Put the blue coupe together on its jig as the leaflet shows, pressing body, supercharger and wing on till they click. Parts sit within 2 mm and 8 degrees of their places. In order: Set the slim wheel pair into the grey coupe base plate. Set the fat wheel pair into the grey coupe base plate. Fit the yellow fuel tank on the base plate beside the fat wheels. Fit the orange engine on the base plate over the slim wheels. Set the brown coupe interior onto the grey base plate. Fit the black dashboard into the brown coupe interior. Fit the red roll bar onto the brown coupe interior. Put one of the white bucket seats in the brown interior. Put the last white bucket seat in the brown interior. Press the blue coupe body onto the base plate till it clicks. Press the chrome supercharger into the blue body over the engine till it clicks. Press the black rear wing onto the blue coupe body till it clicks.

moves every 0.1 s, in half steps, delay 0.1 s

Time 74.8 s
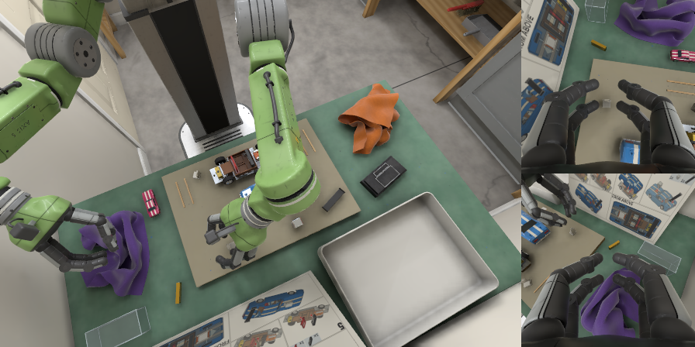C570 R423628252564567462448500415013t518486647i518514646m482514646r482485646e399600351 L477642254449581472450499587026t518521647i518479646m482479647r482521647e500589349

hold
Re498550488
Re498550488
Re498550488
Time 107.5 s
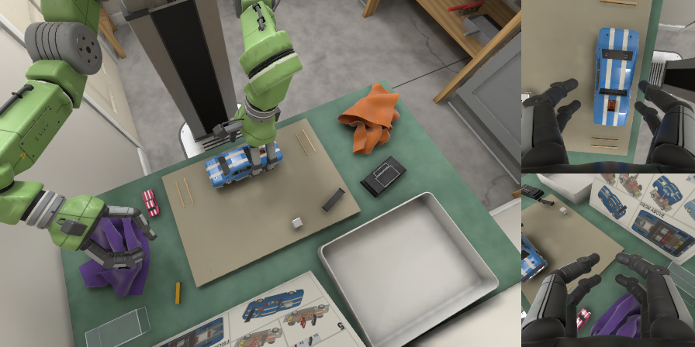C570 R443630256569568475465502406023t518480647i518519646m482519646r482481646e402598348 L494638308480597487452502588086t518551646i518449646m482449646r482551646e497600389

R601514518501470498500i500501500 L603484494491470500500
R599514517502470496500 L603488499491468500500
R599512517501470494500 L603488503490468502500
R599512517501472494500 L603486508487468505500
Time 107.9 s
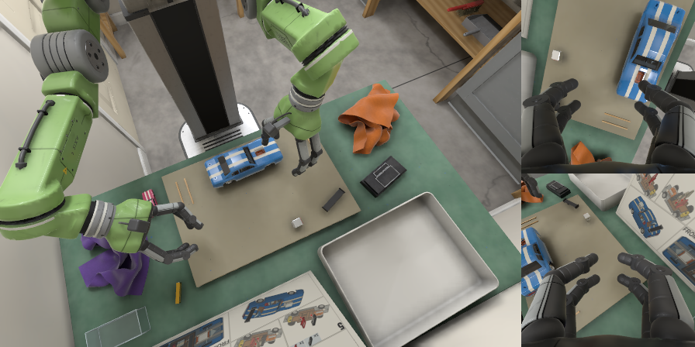C570 R465634260573568493487504401027t518479647i518522646m482522646r482479646e408597340 L516634306483596476433507574086t518551646i518449646m482449646r482551646e502599389

R599514517501472492500 L601488513484468506500
R599514517500472489500 L601488520483468510500
R601514518498472488500 L601488524479468513500
R599516517498474488500 L600488526476468516500
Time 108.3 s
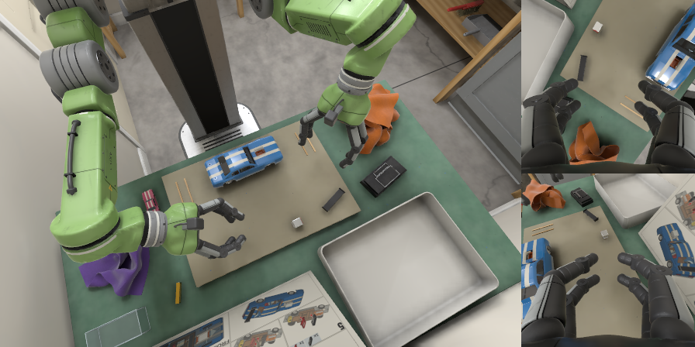C570 R487637263576564510510505401027t518479647i518522646m482522646r482479646e416596331 L539632308485591462417509555086t518551646i518449646m482449646r482551646e507600392

R599516517499474487500 L598490529472468519500
R598514516500474485500 L595490532468470519500
R590512515497476486500 L588490534465472520500
R571508511498482488500 L570492530471478516500
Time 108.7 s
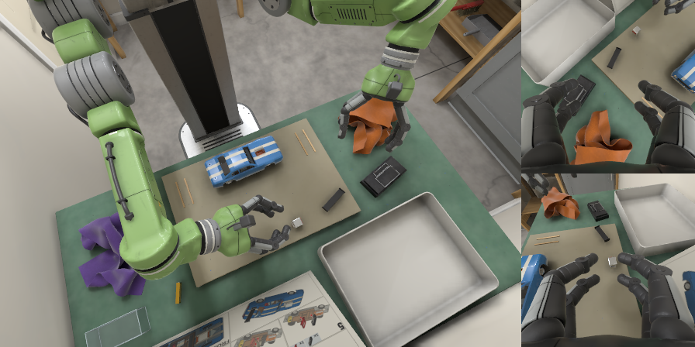C570 R510641268578556527530503405027t518479647i518522646m482522646r482479646e428593320 L560629313484579441406505533086t518551646i518449646m482449646r482551646e513602397

R549506508500488491500 L548492521480484511500
R523502503 L521496511489490506500
hold
L495498502
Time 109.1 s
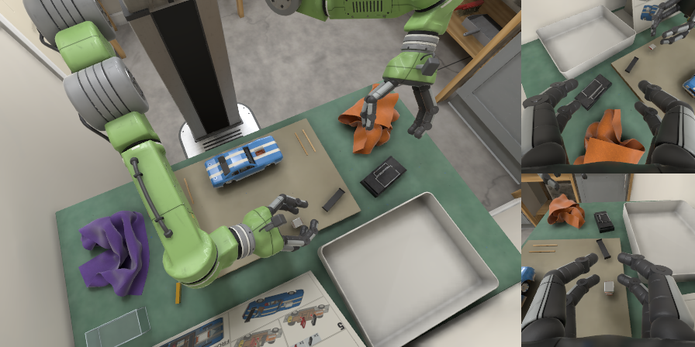C570 R522642269578552535540500409027t518479647i518522646m482522646r482479646e436589313 L572628317485567427402500520086t518551646i518449646m482449646r482551646e516603400

hold
hold
hold
hold
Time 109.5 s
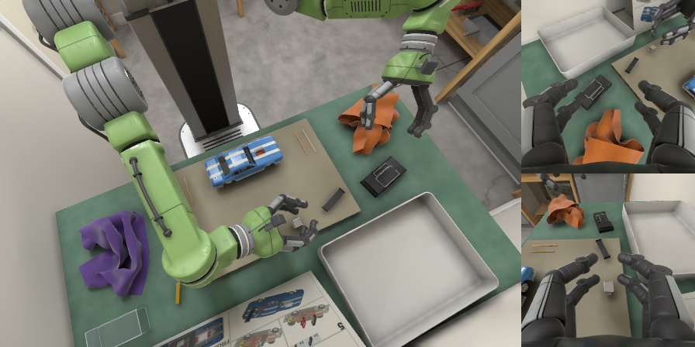C570 R521642269579552534540500408027t518479647i518522646m482522646r482479646e436589313 L572628317485567427402500520086t518551646i518449646m482449646r482551646e515603400

hold
R495498502 L496498500
R493498501 L494498499
hold
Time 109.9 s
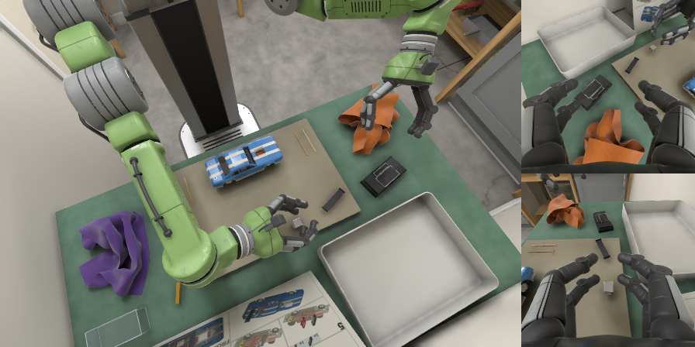C570 R521642269579552534540500408027t518479647i518522646m482522646r482479646e436589313 L572628317485567427402500520086t518551646i518449646m482449646r482551646e515603400

hold
hold
R495518502500496500500
R493536501500492500500
R496542500
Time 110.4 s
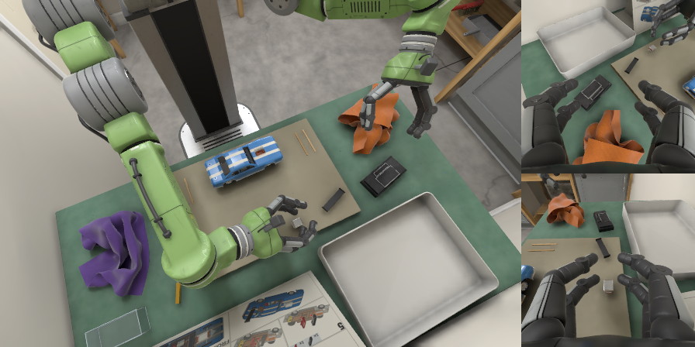C570 R521644269578552535541500409027t518479647i518522646m482522646r482479646e436589312 L571628317485567427402500520086t518551646i518449646m482449646r482551646e515603400

R498536499
R497522503
hold
hold
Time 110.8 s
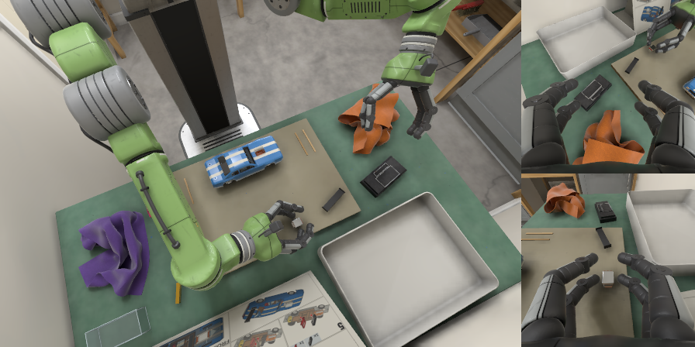C570 R521652269577551537543500410027t518479647i518522646m482522646r482479646e438588308 L572628317485567427402500520086t518551646i518449646m482449646r482551646e515603400

R497498503t500503500i500497500m500498500r500502500
Rt500505500i500495500m500496500r500504500
Rt500505500m500496500
Rt500504500i500495500m500496500r500504500
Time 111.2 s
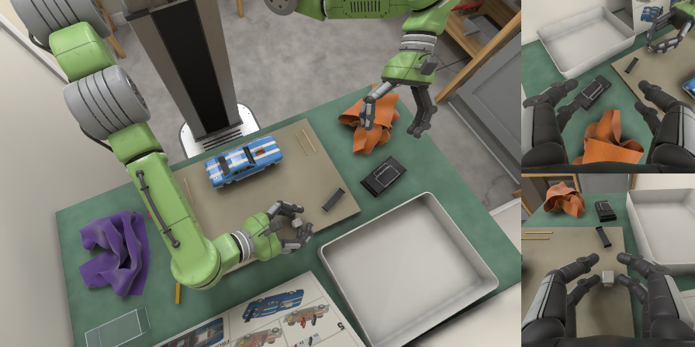C570 R520652269577552537543500410022t518481647i518520647m482520646r482480646e438588308 L571628317485567427402500520086t518551646i518449646m482449646r482551646e515603400

Rm500496500r500504500
Rt500507498i500490497m500490497r500510497
Rt500515493i500479490m500479490r500521490
Rt500518491i500475487m500473487r500527487
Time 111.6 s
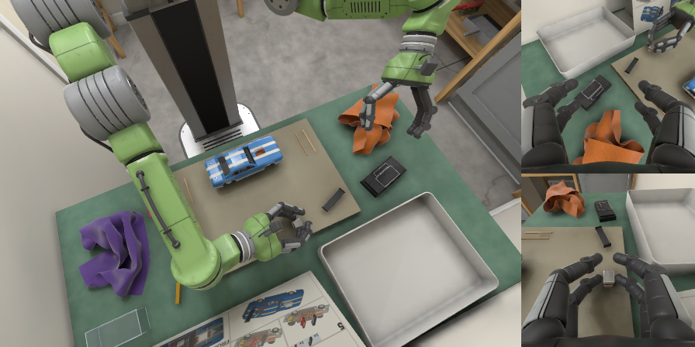C570 R521652269577552537543500410011t518486646i518514646m482516646r482484646e438588308 L572628317485567427402500520086t518551646i518449646m482449646r482551646e515603400

Rt500494502i500508503m500499501r500500501
hold
Rt500492503m500499501
Rt500497501r500502500
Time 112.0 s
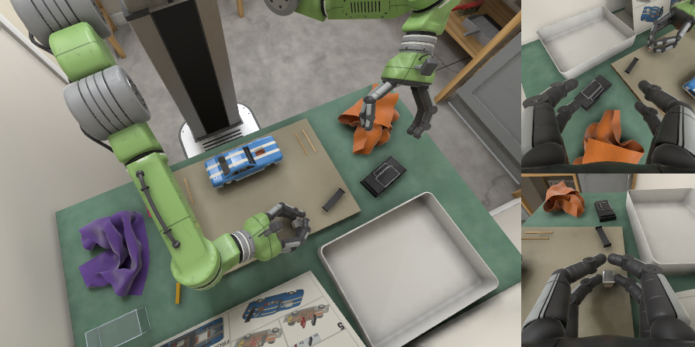C570 R520652269577552537543500410009t518487646i518512645m482516647r482484647e438588308 L572628317485567427402500520086t518551646i518449646m482449646r482551646e515603400

Rt500499501m500497500
R496498505r500503500
Rm500496499
R498498506r500504499
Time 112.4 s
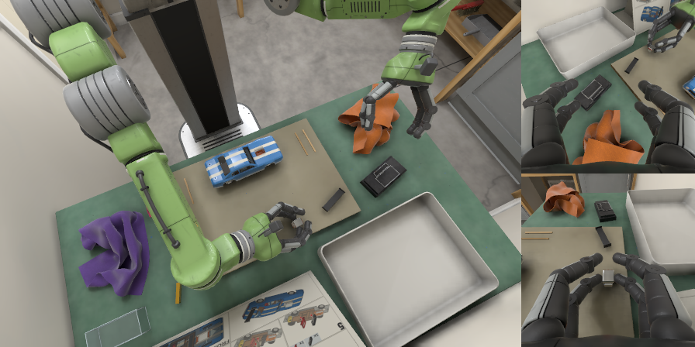C570 R520652269577552537543500410013t518485647i518514646m482516648r482484647e438588308 L571628317485567427402500520086t518551646i518449646m482449646r482551646e515603400

hold
hold
Rm500496498r500505498
R496488505e494514508 Le506512496
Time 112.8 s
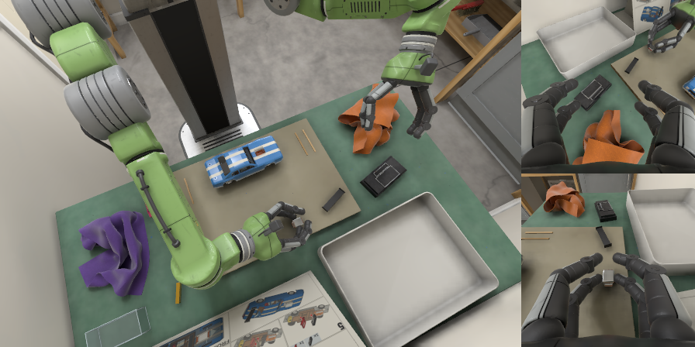C570 R520652269577552537543500410013t518485647i518514646m482516648r482484648e438588308 L572628317485567427402500520086t518551646i518449646m482449646r482551646e515603400

R495472507m500495498r500505498e489518519
R489464521r500505498
R479464543
R469470561
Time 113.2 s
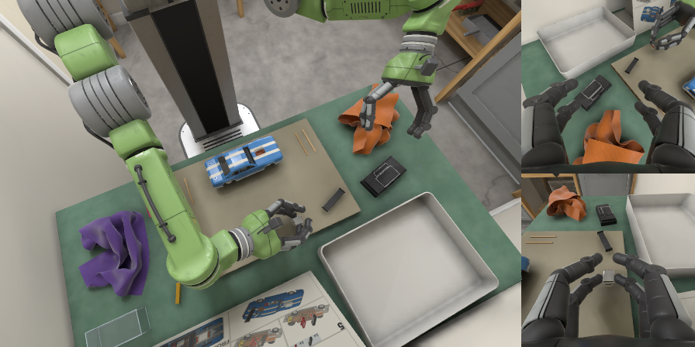C570 R520647270577552537543500410013t518485647i518515646m482516647r482484647e435592313 L572628317485567427402500520086t518551646i518449646m482449646r482551646e515604400

R465466572501500498500m500494498r500506498
R462466584501502498500
R459466589
R459464589m500493498
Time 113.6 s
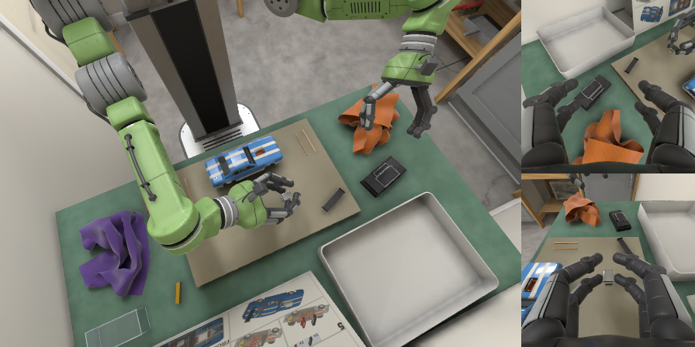C570 R513640285578552535541499409013t518485647i518515646m482516647r482484647e426602331 L571628317485567427402500520086t518551646i518449646m482449646r482551646e515604400

R460464587503500499500e459520576
R459468585r500507498e459520576
R461482581
R466500574m500493497r500507497
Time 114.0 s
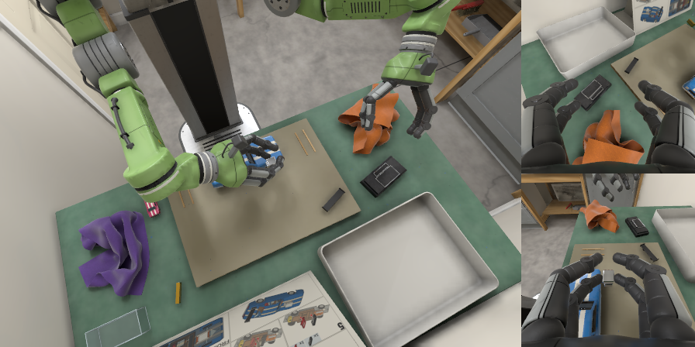C570 R504633304578552533540499408013t518485647i518515646m482516647r482484647e416607350 L572628317485567427402500520086t518551646i518449646m482449646r482551646e516604400

R477520549503498499500
R489534521m500492497
R498528506501500498500
R499510502501500498500r500508498
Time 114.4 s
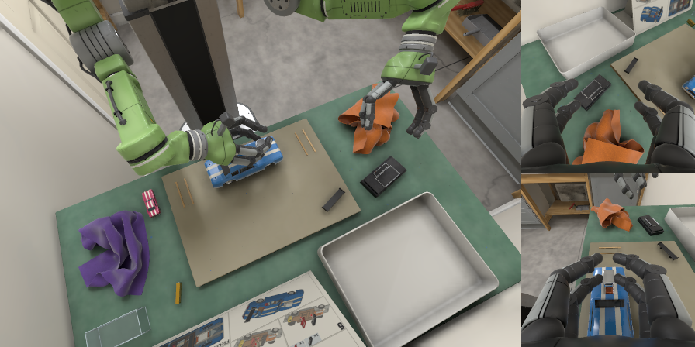C570 R499636314578552534540500408013t518485647i518515646m482515647r482485647e411609359 L571628317485567427402500520086t518551646i518449646m482449646r482551646e516604400

hold
Rm500492497r500508497
hold
Rm500491497
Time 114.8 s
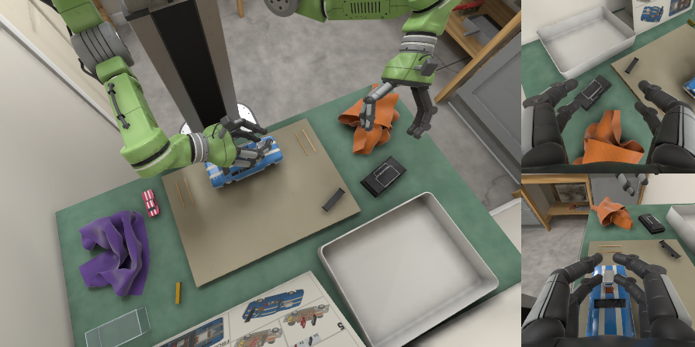C570 R499637314579551534540500408013t518485647i518515646m482515647r482485647e411610360 L571628317485567427402500520086t518551646i518449646m482449646r482551646e515604400

Rr500508497
Rr500509497
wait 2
R497500501
R498500499m500490497
hold
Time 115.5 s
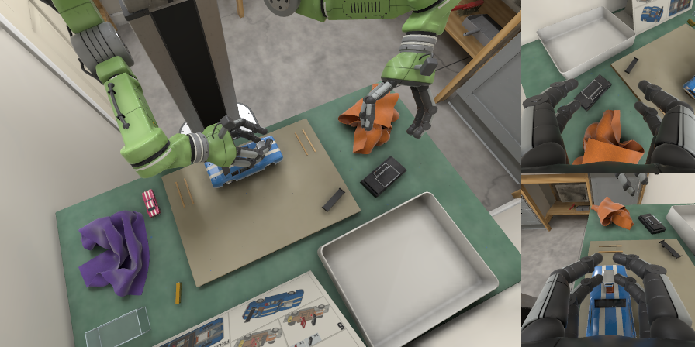C570 R499638314579551534540500408013t518485647i518515646m482515647r482485647e411610359 L571628317485567427402500520086t518551646i518449646m482449646r482551646e515604400

hold
hold
R498512499r500510498
R498524499500498500500r500510497
R498524499
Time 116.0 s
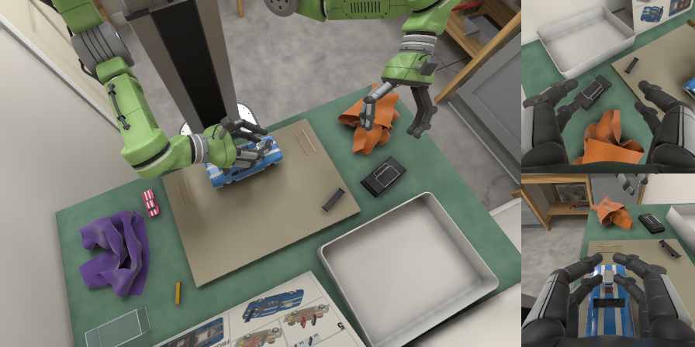C570 R499639314579551534540500408013t518485647i518515646m482515647r482484647e411610359 L571628317485567427402500520086t518551646i518449646m482449646r482551646e515604400

R497518501m500490496
R497510501r500511496
Rm500489496
hold
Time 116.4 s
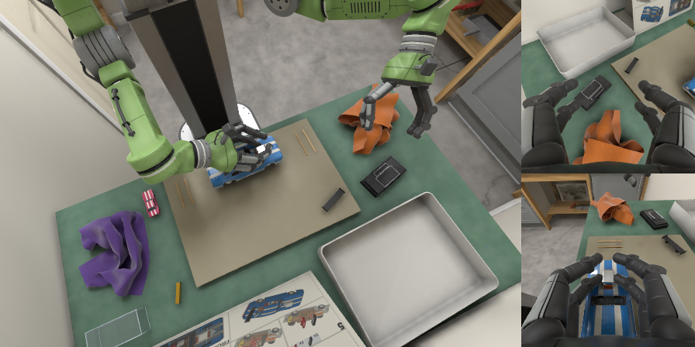C570 R499643314579551535541500409013t518485647i518515646m482515647r482485647e411611359 L571628317485567427402500520086t518551646i518449646m482449646r482551646e515604400

hold
Rr500511496
hold
hold
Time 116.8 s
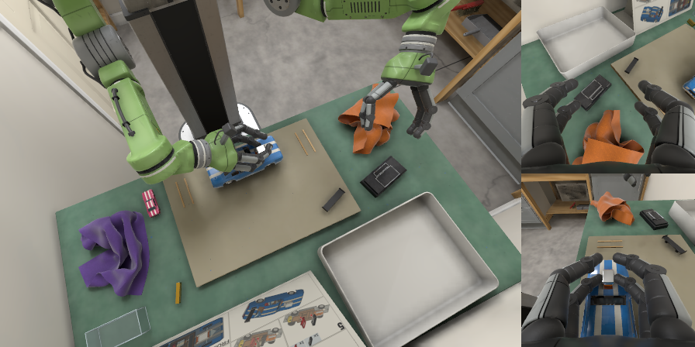C570 R499643314579551535541500409013t518485647i518515646m482515647r482485647e411611359 L571628317485567427402500520086t518551646i518449646m482449646r482551646e516604400

Rt500495500i500505501m500495497r500505496
Rt500494500i500506501m500497497r500503496
Ri500505500m500498497
Rm500499498r500502498
Rm500499499r500501499
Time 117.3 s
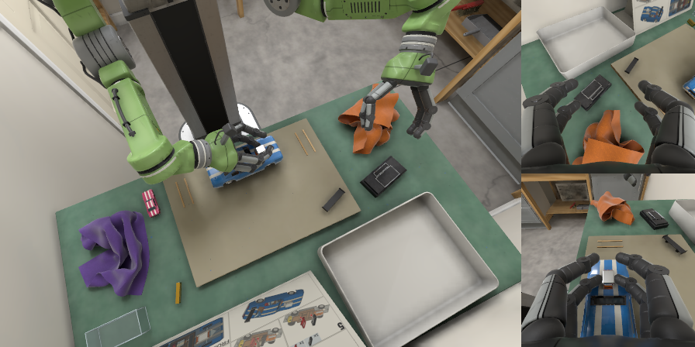C570 R499643314579551535541500409023t518480647i518519647m482516645r482484645e411611359 L572628317485567427402500520086t518551646i518449646m482449646r482551646e516604400

Rm500499500r500500499
Rm500500501r500499500
Rm500501501r500499501
Rm500502501r500498502
